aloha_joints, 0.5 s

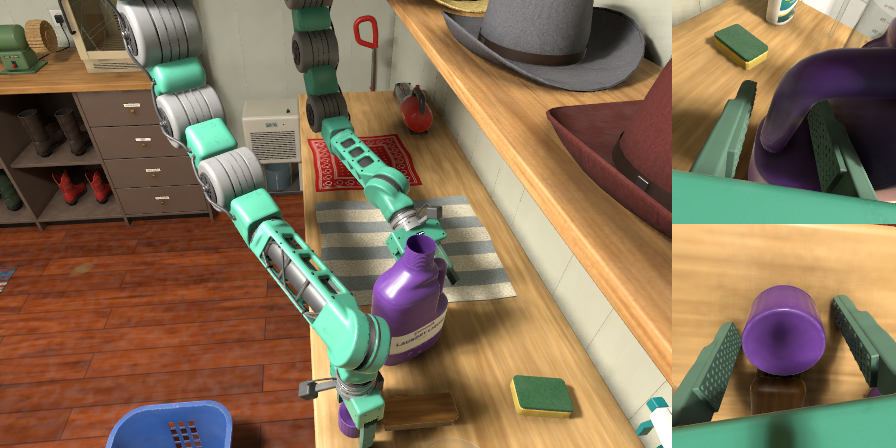R joints 21 22 31 30 150 99 -108, 543 -444 892, 0 0 -100, -83 56 0, 82. L joints -37 15 3 76 159 33 6, 595 -183 1030, 79 -47 -40, -51 -86 0, 46. Torso joints 534. Base. Camera 707 -772 1664, -40 65 -64, 85 53 0
[-0.649, 0.265, 0.055, 1.321, 2.769, 0.568, 0.100, 0.44, 0.366, 0.380, 0.546, 0.519, 2.611, 1.733, -1.879, 0.79, 0.534, 0.000, 0.000, 0.000]

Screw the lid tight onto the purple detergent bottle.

[-0.650, 0.264, 0.055, 1.322, 2.769, 0.569, 0.100, 0.16, 0.366, 0.378, 0.548, 0.520, 2.611, 1.733, -1.880, 0.40, 0.534, 0.000, 0.000, 0.000]
